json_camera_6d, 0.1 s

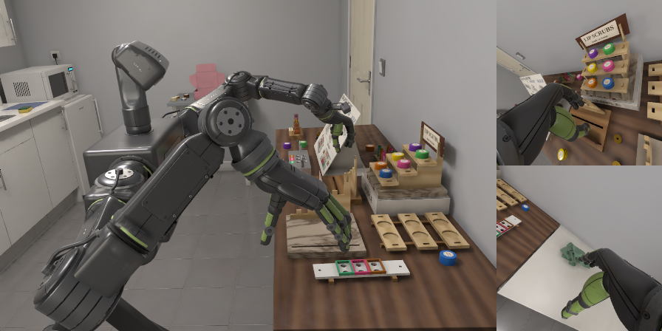R 86 112 643, 7 93 36, 100 -4 -9, 96, tips 15 -12 123, 21 106 124, 4 106 125, -13 107 122, -28 104 102. L 316 -65 1366, 14 90 40, -75 36 -55, 36, tips 15 -21 124, 24 -72 126, 7 -73 125, -10 -40 66, -22 -39 60. Base. Camera 671, -7 -93 -35
{"right": {"position": [0.086, 0.112, 0.643], "rotation": [0.066, -0.362, 0.930, 0.995, -0.043, -0.088], "gripper": 0.096, "thumb": [0.015, -0.012, 0.123], "index": [0.021, 0.106, 0.124], "middle": [0.004, 0.106, 0.125], "ring": [-0.013, 0.107, 0.122], "little": [-0.028, 0.104, 0.102]}, "left": {"position": [0.316, -0.065, 1.366], "rotation": [0.640, 0.225, -0.734, -0.755, 0.361, -0.548], "gripper": 0.036, "thumb": [0.015, -0.021, 0.124], "index": [0.024, -0.072, 0.126], "middle": [0.007, -0.073, 0.125], "ring": [-0.010, -0.040, 0.066], "little": [-0.022, -0.039, 0.060]}, "base": [0.000, 0.000, 0.000]}

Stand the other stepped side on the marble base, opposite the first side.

{"right": {"position": [0.086, 0.112, 0.644], "rotation": [0.067, -0.361, 0.930, 0.995, -0.044, -0.088], "gripper": 0.096, "thumb": [0.015, -0.012, 0.123], "index": [0.021, 0.106, 0.124], "middle": [0.004, 0.106, 0.125], "ring": [-0.013, 0.107, 0.122], "little": [-0.028, 0.104, 0.102]}, "left": {"position": [0.328, -0.070, 1.389], "rotation": [0.521, 0.259, -0.814, -0.840, 0.326, -0.434], "gripper": 0.037, "thumb": [0.015, -0.021, 0.124], "index": [0.024, -0.072, 0.126], "middle": [0.007, -0.073, 0.125], "ring": [-0.010, -0.040, 0.066], "little": [-0.021, -0.039, 0.060]}, "base": [0.000, 0.000, 0.000]}
